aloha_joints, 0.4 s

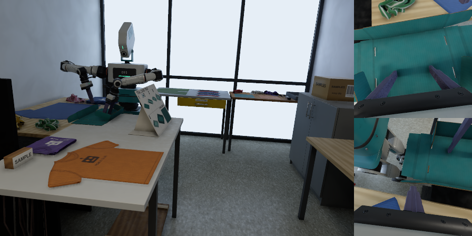R joints 126 78 -124 136 -71 76 -37, 282 -231 69, -9 27 -96, 100 3 -8, 0. L joints 95 19 -103 89 -77 60 -24, 471 -35 18, 0 -35 -94, -100 1 0, 110. Torso joints 332. Base. Camera 2278 708 480, -96 -11 -24, -12 99 4
[1.656, 0.329, -1.801, 1.554, -1.337, 1.042, -0.423, 0.86, 2.192, 1.354, -2.156, 2.382, -1.232, 1.319, -0.644, 0.00, 0.332, 0.000, 0.000, 0.000]

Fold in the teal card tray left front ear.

[1.643, 0.322, -1.809, 1.546, -1.347, 1.031, -0.427, 0.86, 2.116, 1.337, -2.192, 2.383, -1.326, 1.254, -0.619, 0.00, 0.332, 0.000, 0.000, 0.000]
